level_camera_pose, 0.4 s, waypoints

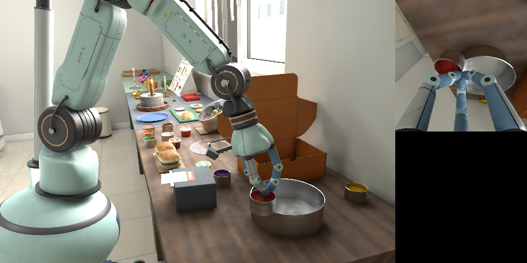R 137 334 605, 28 95 -17, 46 2 89, 0, tips 0 -8 146, 6 4 145, -6 4 145. Base. Camera 444, -2 30 95, 100 5 0
R534583401528595483546502589000t500500500i500500500m500500500 B500500500

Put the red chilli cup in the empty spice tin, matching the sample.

R546583406533594498494504600004t501516490i483489487m513488490
